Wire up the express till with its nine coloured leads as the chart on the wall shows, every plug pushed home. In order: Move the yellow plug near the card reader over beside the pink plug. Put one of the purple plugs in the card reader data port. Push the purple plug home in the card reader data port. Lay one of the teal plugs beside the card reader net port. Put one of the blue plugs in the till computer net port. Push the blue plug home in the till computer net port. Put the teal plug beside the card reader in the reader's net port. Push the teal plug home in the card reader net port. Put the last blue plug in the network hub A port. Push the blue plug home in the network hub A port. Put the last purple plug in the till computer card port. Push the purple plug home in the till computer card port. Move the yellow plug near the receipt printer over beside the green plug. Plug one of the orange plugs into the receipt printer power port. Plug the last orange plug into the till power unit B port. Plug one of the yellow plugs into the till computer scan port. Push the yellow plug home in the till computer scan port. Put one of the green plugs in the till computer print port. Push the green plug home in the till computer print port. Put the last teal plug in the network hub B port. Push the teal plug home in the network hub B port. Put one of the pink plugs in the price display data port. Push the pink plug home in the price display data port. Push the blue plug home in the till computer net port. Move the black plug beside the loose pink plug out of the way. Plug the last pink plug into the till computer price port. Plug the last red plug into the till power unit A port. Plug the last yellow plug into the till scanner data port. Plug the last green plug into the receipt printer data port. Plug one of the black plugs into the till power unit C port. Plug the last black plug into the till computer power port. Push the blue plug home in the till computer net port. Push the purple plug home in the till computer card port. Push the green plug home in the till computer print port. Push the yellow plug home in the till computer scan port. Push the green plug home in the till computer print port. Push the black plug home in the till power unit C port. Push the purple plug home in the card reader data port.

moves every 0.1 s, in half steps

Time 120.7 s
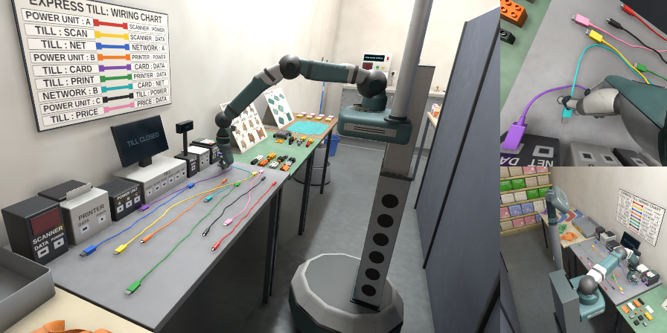C521 R471632593458580543555560442000t560540618i522542618m505536570e541514581

R500486500
R500470500
R503464497500496500500
R509468494500492500500
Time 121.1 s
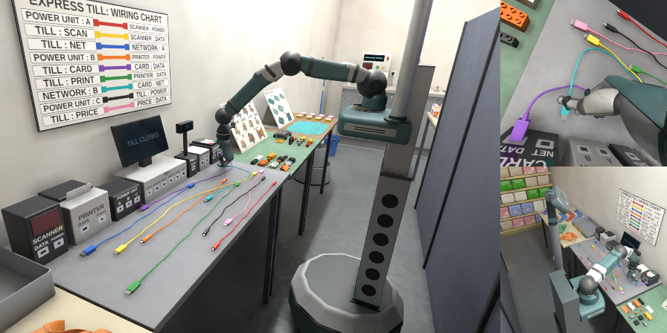C521 R471628593458580543555560443000t560540618i522542618m505536570e542510581

R515470484500486500500
R519472477500480498500
R521474476500478498500
R520478481500482500500
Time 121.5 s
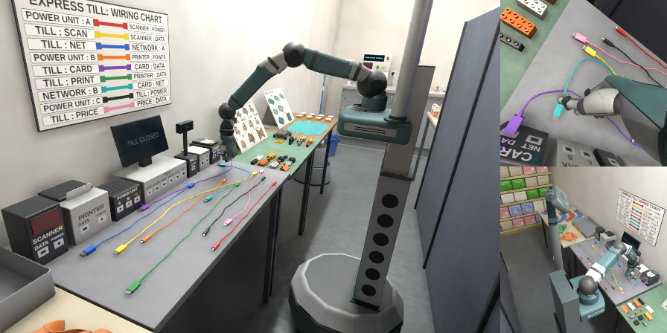C521 R475621589453580537563560451000t560540618i522542618m505536570e544501578

R512488489500490500500
R505496495
hold
hold
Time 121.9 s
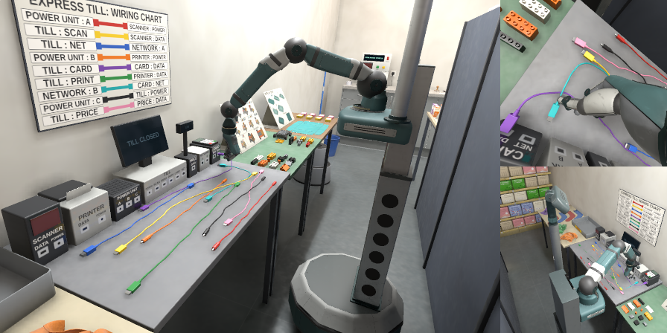C521 R476619587451580535565560454000t560540618i522542618m505536570e545499577

Rt493515495i499501500
Rt493515494i499501499
hold
Ri499501500
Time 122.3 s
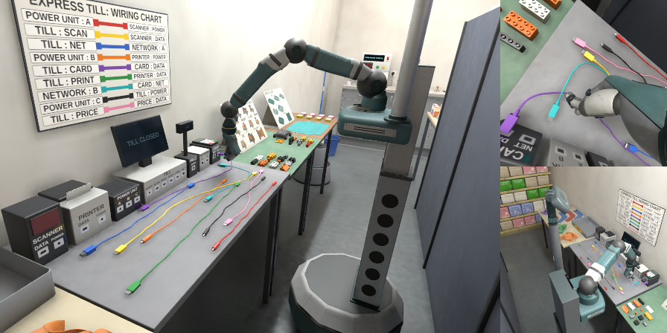C521 R476619587451580535565560454000t553554613i521542617m505536570e545499577

hold
hold
hold
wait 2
R492516516500488500500t500501500
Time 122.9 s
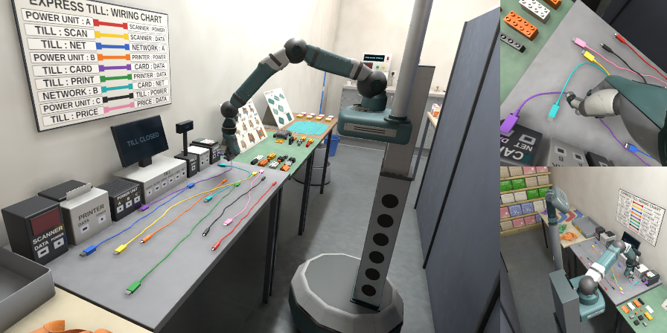C521 R476619587451580535565560454000t553555612i520543618m505536570e545499577

R481532532500474500500
R479542538500470500500
R480540536500474500500t500499500
R487536524500482502500
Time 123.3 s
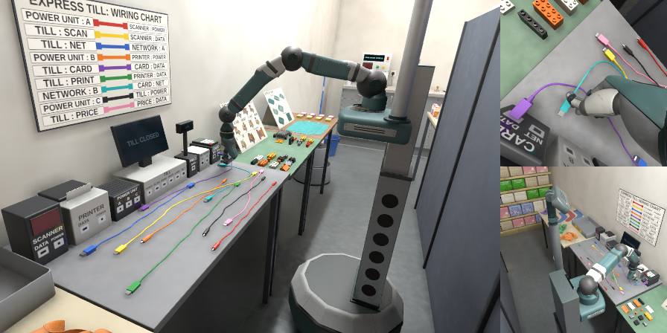C521 R473626593446580526572560465000t553556612i520543618m505536570e542507582

R494532510500492502500
R499524504
R501518506500500500500t500501500
R501508504
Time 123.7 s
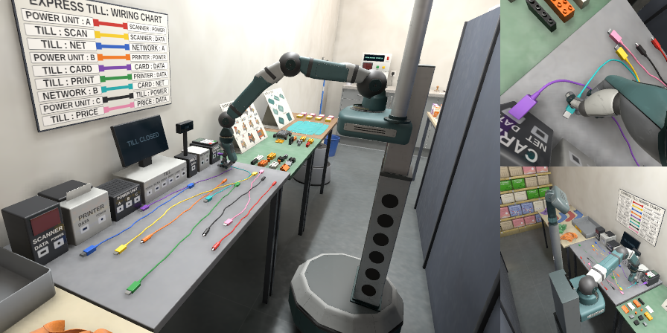C521 R471633595444580523574560470000t553555612i520543618m505536570e542512583

Rt500499500
Rt500495502i500500499
Rt501494502
Rt490493505
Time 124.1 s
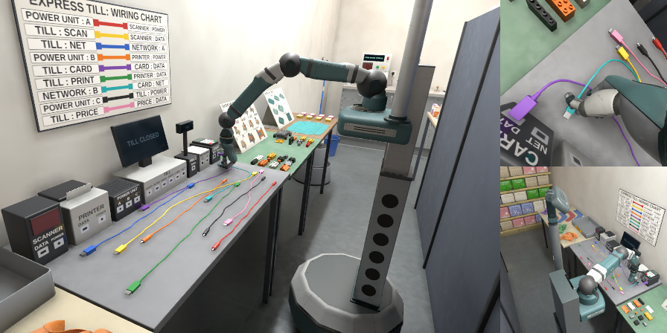C521 R471633596444580523574560470000t554551613i520543617m505536570e542513583

Rt489496504
Rt489502503i500500501
Rt489507500
Rt488509499
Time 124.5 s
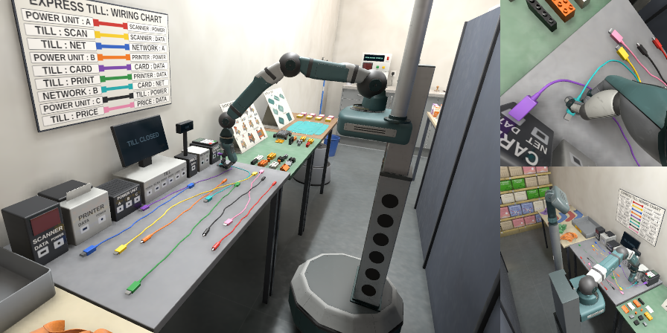C521 R472633596444580523574560470000t548548616i520543618m505536570e542512583

Rt488508499
Rt488507500
Rt490505500
hold
hold
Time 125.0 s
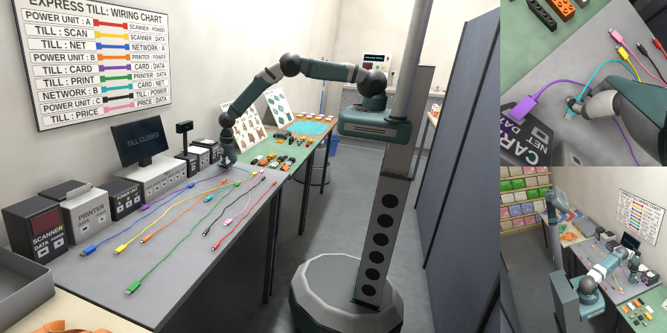C521 R471633596444580523574560470000t548550615i520544618m505536570e542512583

hold
R500500500
R500490500
R500478502
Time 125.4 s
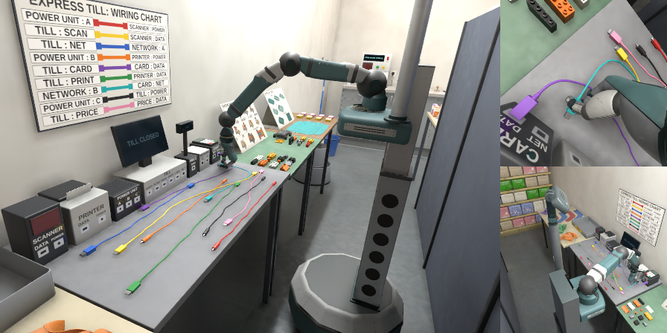C521 R472632595444580523574560470000t548550615i520545619m505536570e542512583

R500472502
R500474500
R500484500
R500494500
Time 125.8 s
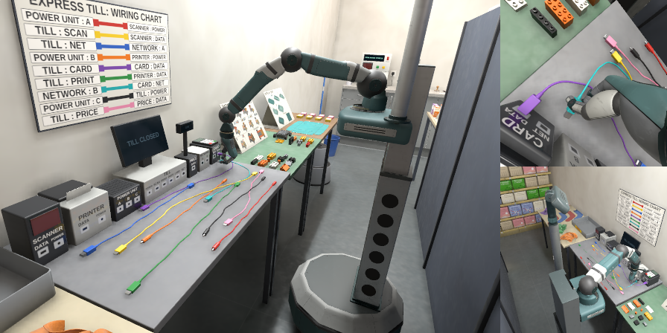C521 R472627596444580523574560470000t547550615i520547620m505536570e542508583

hold
hold
R500512500
R500522500
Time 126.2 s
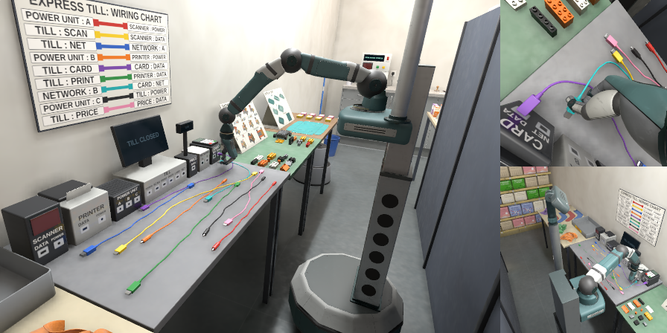C521 R472629596445580523574560470000t547550615i520547620m505536570e542508583

R500526500
R500524500
R502516500
hold
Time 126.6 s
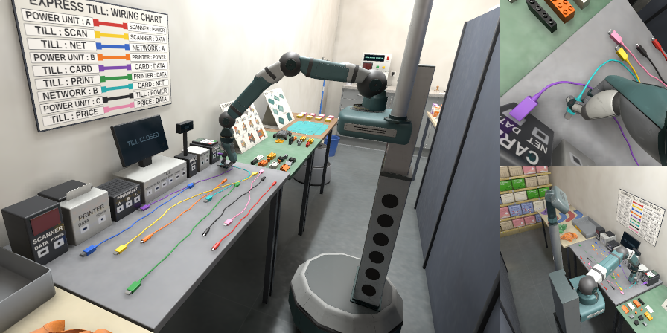C521 R472632596444580523574560470000t548550615i520546619m505536570e542512583

hold
Rt500505498
Rt501505498
hold
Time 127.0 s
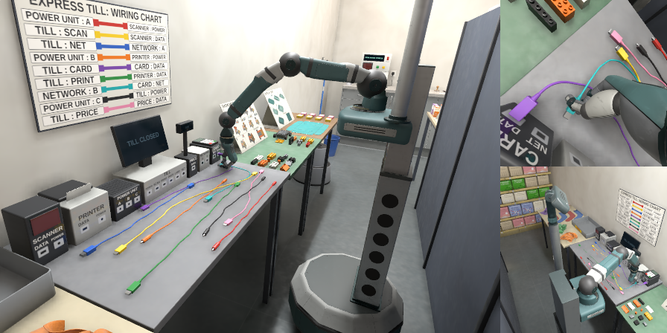C521 R472633596444580523574560470000t550551614i520545619m505536570e542512583

Rt501503498i500499500
Rt502502498
Rt503502498i500500501
Rt503500499
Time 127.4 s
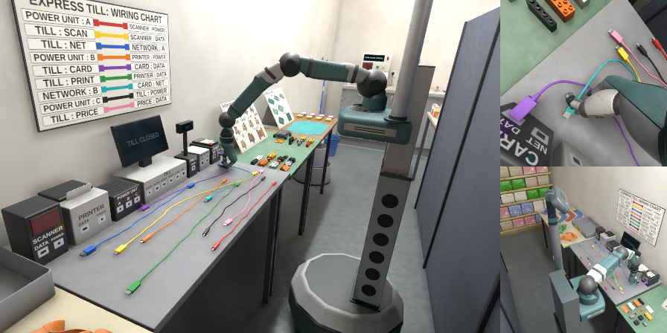C521 R472633596444580523574560470000t553553612i520544619m505536570e542512583

Rt503503498i500499500
Rt504503497
Rt504503497
Rt504501497
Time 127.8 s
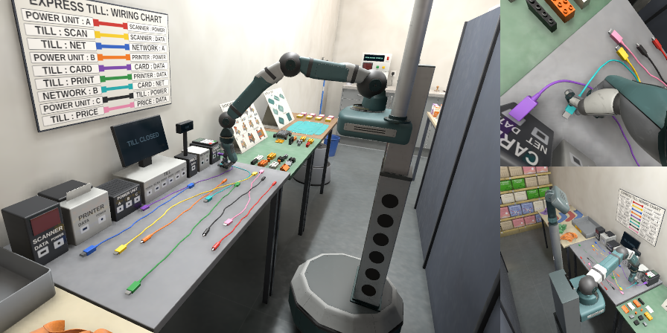C521 R472633596444580523574560470000t558556609i520543619m505536570e542512583

Rt504501498
R500500500500498500500t505501497
R500498500500496500500
R500496500500494500500
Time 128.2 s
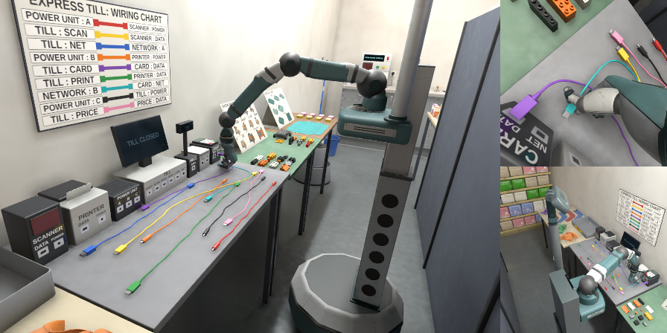C521 R472633596444580522574560471000t563557606i520543619m505536570e542512583

R501496498500492500500
R503498497500490500500
hold
hold
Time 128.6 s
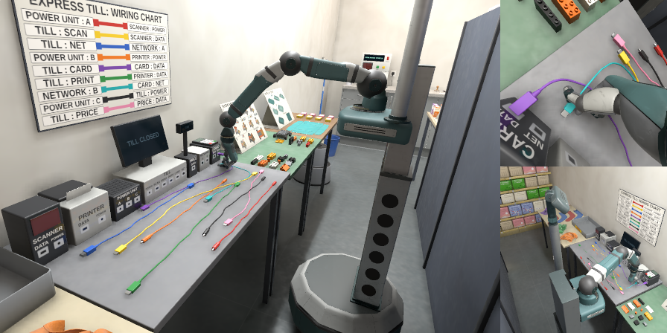C521 R472632595443580519576560475000t563557606i520543619m505536570e542511583

hold
Rt490498506i500502500
hold
hold
hold
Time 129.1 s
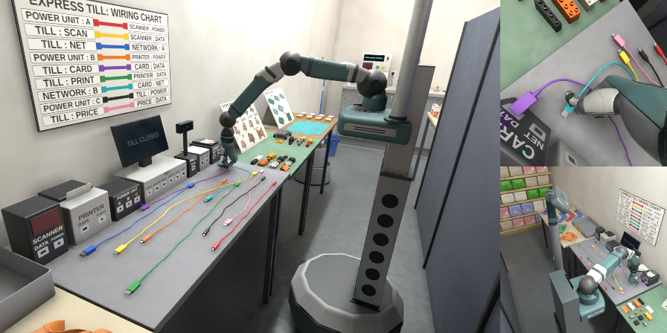C521 R472632595443580519576560475000t555555611i520545619m505536570e542511583

Rt499500501
hold
hold
hold
Rt499500498
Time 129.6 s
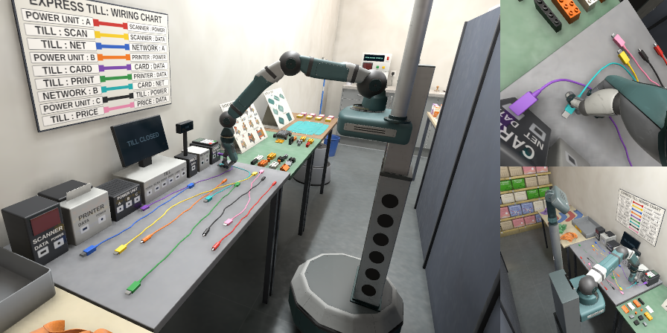C521 R472632595443580519576560475000t553555612i520545619m505536570e542511583

Rt500497499
Rt501494500
Rt500499499
Rt500501501
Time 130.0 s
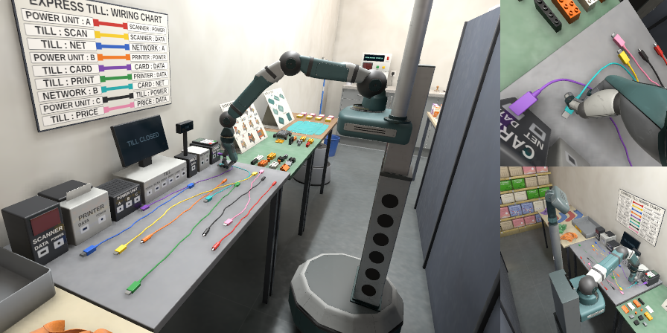C521 R472632595443580519576560475000t554551611i520545619m505536570e542511583

Rt494503503i501506505
Rt505503499
Rt504503499i501507505
Rt498504497i501510504
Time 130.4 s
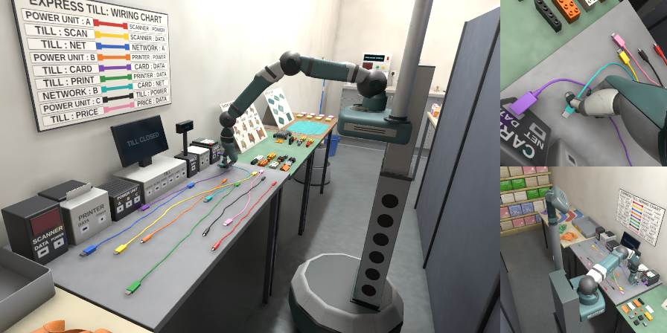C521 R472632595443580519576560475000t556554611i521549623m505536570e542511583

Rt499501500i502513505
Rt503500499i502517505
Rt500498501i503521505
Rt500498500i502523504
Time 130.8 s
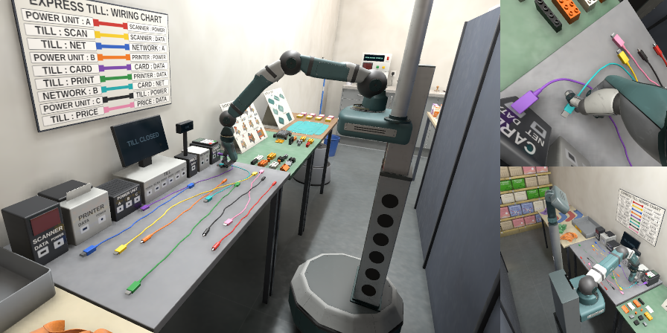C521 R471631595442580519576561475000t556555611i521551625m505536570e542510583

Rt502500499
Ri501521503
Ri501522503
hold
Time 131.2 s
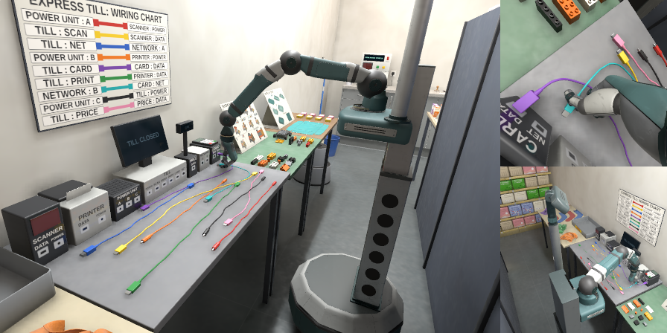C521 R471631595442579519575561475000t558555610i521554625m505536570e542510583

Ri502521504
Rt494500503i501502500
R504510499t495500502i501496498
hold
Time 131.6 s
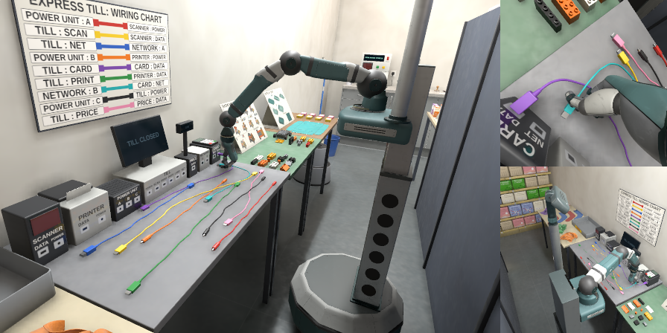C521 R472632595443580519576560475000t554555612i521552622m505536570e542511583

hold
hold
Rt499500498i500500499
Rt500497499i500499499
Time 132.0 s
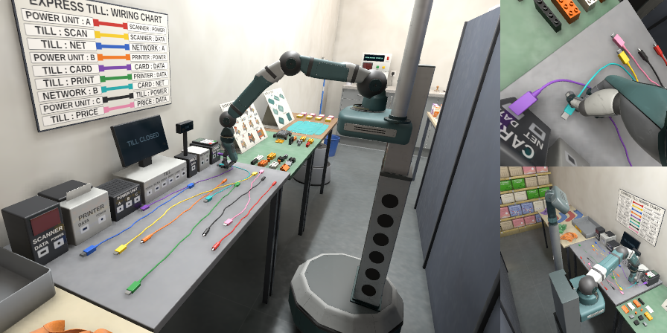C521 R472632595443580519576560475000t553555611i522550621m505536570e542511583

Rt501493500
Rt501494499i500499499
Rt500501499i500499499
Rt499504501
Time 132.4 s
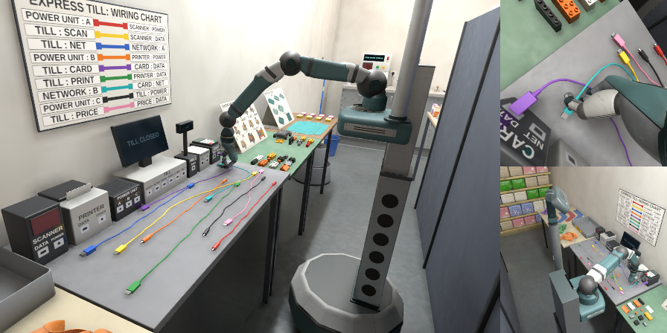C521 R472632595443580519576560475000t554551610i522549620m505536570e542511583

hold
Rt499503502
hold
Rt492505500i499500501
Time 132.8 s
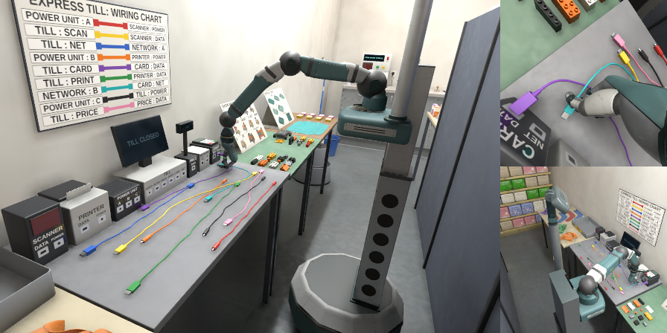C521 R472632595443580519576560475000t553554612i522549620m505536570e542511583

Rt497507496i498497501
Rt498504497i498493500
Rt499500498i499489497
Rt500496499i500489495
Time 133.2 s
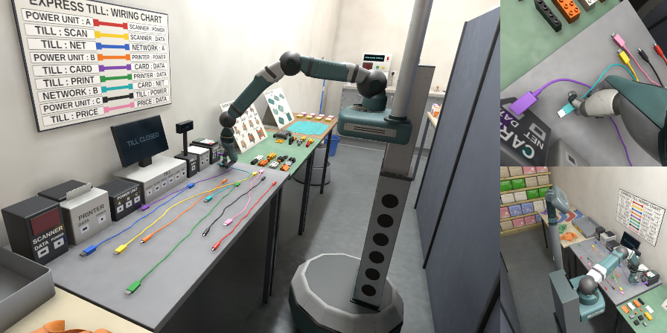C521 R472632595443580519576560475000t550558610i520541620m505536570e542511583

Rt500494500i500493495
Rt500497499i501501498
Rt501501501i501506501
Rt502503502i501507503
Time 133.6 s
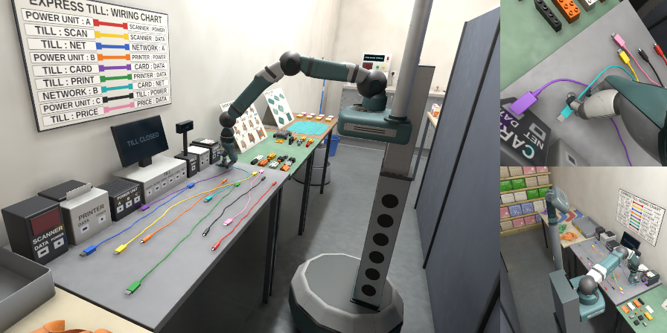C521 R472632595443580519576560475000t551554610i520541617m505536570e542511583

Ri500505503
Ri500503502
hold
hold
R500504502t500499500
